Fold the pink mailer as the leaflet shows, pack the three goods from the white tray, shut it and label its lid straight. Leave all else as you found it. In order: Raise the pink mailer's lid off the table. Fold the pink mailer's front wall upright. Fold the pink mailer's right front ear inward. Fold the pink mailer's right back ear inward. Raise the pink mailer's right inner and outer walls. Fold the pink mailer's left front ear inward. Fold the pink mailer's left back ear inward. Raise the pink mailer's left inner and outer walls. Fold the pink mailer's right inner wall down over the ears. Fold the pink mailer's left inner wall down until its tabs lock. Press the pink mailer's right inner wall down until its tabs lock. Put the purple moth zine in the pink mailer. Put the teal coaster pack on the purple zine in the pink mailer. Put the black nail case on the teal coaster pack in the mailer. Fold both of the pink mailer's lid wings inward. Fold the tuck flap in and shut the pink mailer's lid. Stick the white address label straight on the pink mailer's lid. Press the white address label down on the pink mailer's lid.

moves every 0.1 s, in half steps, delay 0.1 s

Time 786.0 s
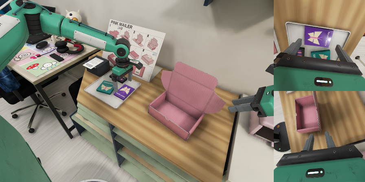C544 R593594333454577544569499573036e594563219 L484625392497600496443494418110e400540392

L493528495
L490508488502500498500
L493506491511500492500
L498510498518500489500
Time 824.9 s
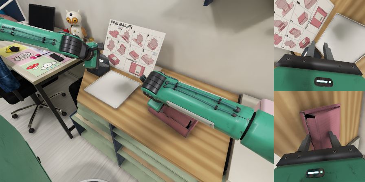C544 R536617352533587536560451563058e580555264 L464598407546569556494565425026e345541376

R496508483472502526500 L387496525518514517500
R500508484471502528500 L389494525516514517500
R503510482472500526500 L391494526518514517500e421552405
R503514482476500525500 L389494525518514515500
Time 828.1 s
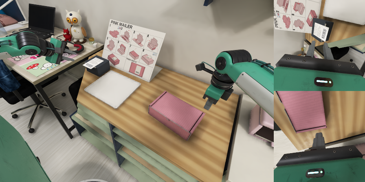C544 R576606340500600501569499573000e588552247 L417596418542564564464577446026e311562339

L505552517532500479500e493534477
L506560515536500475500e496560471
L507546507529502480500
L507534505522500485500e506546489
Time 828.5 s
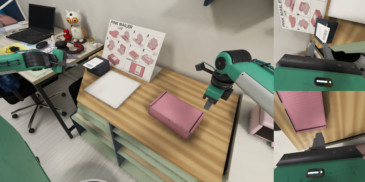C544 R576606340500600501569499573000e588551247 L418607421550544575476590463026e310569335

L505528505518500487500e507506509
L501528506518498491500e507458535
L501528506516500490500e515428559
L503528505516500488500e527424573
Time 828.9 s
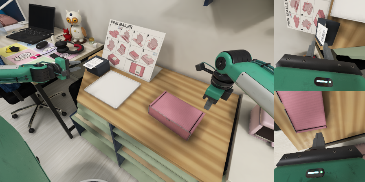C544 R576606340500600501569499573000e588551247 L418612423552531580483595475026e311570336

L511526510518502487500e544434586
L520522525523500483500
L531518537525500484500
L534510542522502485500
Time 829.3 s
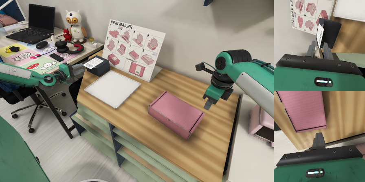C544 R576606340500600501569499573000e588551247 L421619427555511583494599491026e320556354

L527504533516500488474e571494566
L514498516
hold
hold
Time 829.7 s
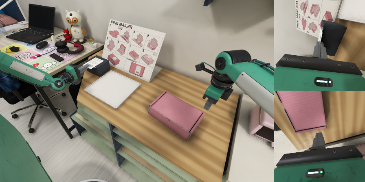C544 R576606340500600501569499573000e588552247 L426621433556500583500600500000e334553368

hold
hold
hold
hold
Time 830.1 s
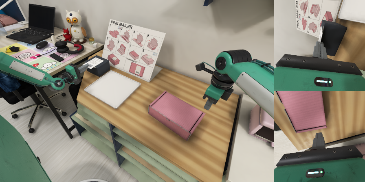C544 R576606340500600501569499573000e588552247 L426621433556500583500600500000e334553368

hold
hold
L498498498
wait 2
L493482491
L491462482
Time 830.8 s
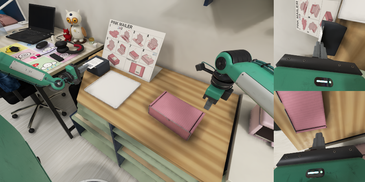C544 R576606340500600501569499573000e588552247 L426620433556500583500600500000e334553368

L495444469
L507434457e458504457
L533434440e479498479
L558442426500502500500
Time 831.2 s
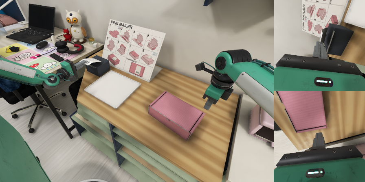C544 R576606340500600501569499573000e588551247 L426609426555500583500600500000e324554359

L579460423500504500500e537498538
L590478425
L596492428502504500500
L596496426502504500500
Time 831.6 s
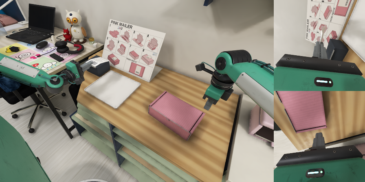C544 R576606340500600501569499573000e588552247 L444602410557500582500600500000e331553365

Re502502502 L596498426500504500500e594544563
L598498426500504500500e597560553
L599500424500504500500e619548557
L601496424500504498500e635534555
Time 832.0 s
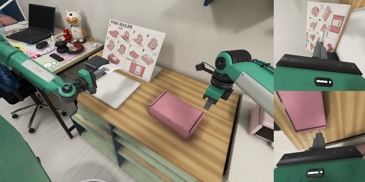C544 R576605340500600501569499573000e588551247 L464602395559500581500600500000e352559380

L598498430500504500500e635534541
L596498428500504500500e639536529
L594496427502504500500e637534519
L596498428502504500500e634536508
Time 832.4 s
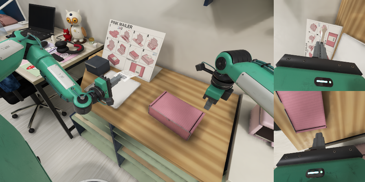C544 R576606340500600501569499573000e588551247 L483602382561500579500600500000e381566390

L596498428500504500500e634534496
L596498428500504500500e629532487
L594498429500504500500e623528478
L596498430500506500500e618524470
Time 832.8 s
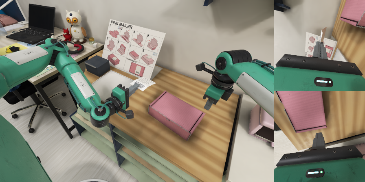C544 R576606340500600501569499573000e588551247 L507602365563500577500600500000e410574389

L596498428e613524463
L594500427500504500500e608526456
L594508429500504500500e603526449
L591518433500504498500e591528445
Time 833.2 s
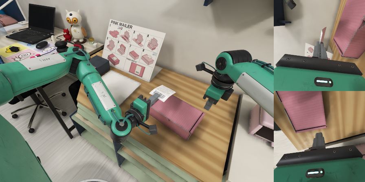C544 R576606340500600501569499573000e588551247 L528602350566500576500600500000e435579381

L586540438e582534440
L573556448e564540441
L543540468
L512514490
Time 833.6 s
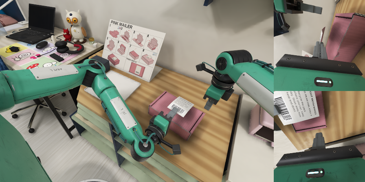C544 R576606340500600501569499573000e588551247 L546611338566499575500600501000e454587369

hold
hold
hold
hold
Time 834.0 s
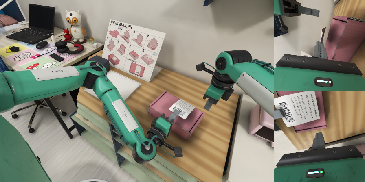C544 R576606340500600501569499573000e588551247 L546612337567499575500600501000e455588367

hold
L496498501
hold
hold
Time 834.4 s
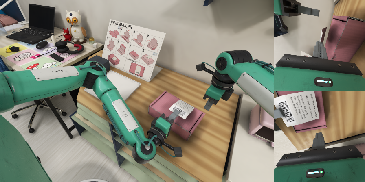C544 R576606340500600501569499573000e588551247 L546612338567499575500600501000e455588367

hold
R467508529498498500500 L497516506
R434518559 L498534512498502502500
R420528571498496500500 L496540512
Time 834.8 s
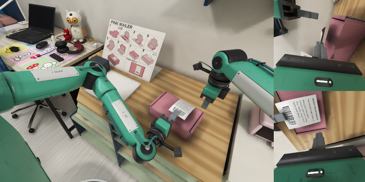C544 R572607344500600500568500573000e587552250 L546615338567500574500600501000e454588367

R430534562500496500500 L497532504500500500500
R456546538e473524546 L499518496
R482554513e485524522 Le504498499
R496548501
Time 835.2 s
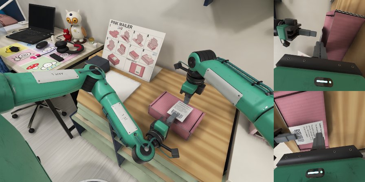C544 R561614355500600499567501574000e580556264 L546620339567500574500600500000e453592366

R498530500
R498514498
hold
hold
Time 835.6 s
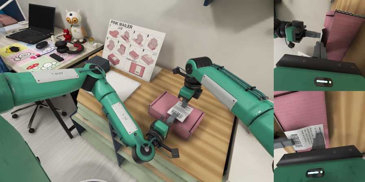C544 R560621355500600500567500574000e580559264 L546620339567500574500600500000e453591367

L498498498500500500513
L497496495
L497502495
L495494495
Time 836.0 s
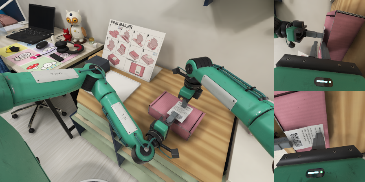C544 R560621355500600500567500574000e580559264 L545619339567500574500600500013e453591367

L479490479498500500500
L458484467493500505500
L445476488479500521500e469488528
R497502495498498500528 L436468521462500535540e444472550
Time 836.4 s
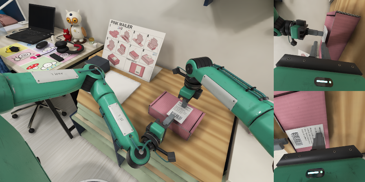C544 R560621355500600500567500574000e580559264 L540617334567506574496600496013e452592367

R479484477 L433464542451498541540e424466561
R462466456500500500500 L431464552447498542535e414466558
R455474449 L431462566448494535500e404466556
R461502453 L434466577449490527500e399468549
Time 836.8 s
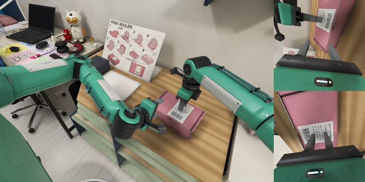C544 R555617349500600500566500575028e582558261 L526610344558550564468586461060e438585378

R476524474 L436468585450486523500
R489528490 L441470582454486521500
R496520497 L462480551472492514500
L485492516489498504500
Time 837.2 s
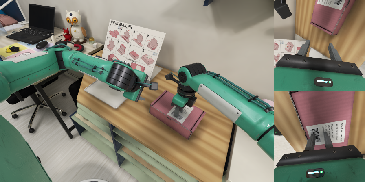C544 R551622344500600500566500575028e583560257 L514605360543576549461564434060e417579387

hold
hold
hold
hold
hold
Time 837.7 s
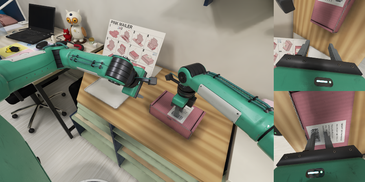C544 R551622344500600500566500575028e583560257 L512604362541579545461560431060e414578388

L500500498
hold
L500500498
hold
L500498498
hold
R503482492498500500540
R509442483498500500540
R520416465500500500540e519454467
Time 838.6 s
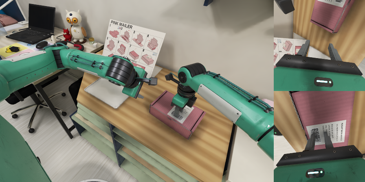C544 R551621344500600500566500575031e584559257 L512604362541579545461560431060e415578388

R534424438500500500527
R546440422
R551446417
R550450415
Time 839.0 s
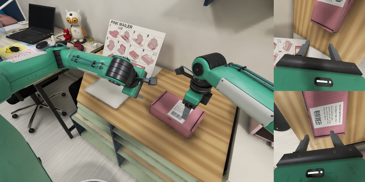C544 R558605333500600500566500575069e589551245 L512604362541579545461560431060e415579388

R550448415e519476414
R536460435
R517480468
R503496492
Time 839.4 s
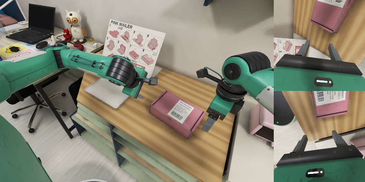C544 R567596317500600500566500575080e594547227 L513604362541579545461560431060e415579388

hold
hold
hold
hold
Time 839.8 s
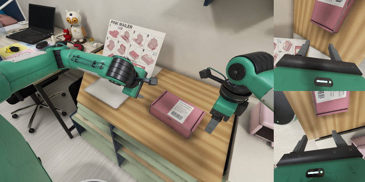C544 R568595315500600500566500575080e594547226 L512604362541579545461560431060e415579388

R496498499
hold
R496498499
hold
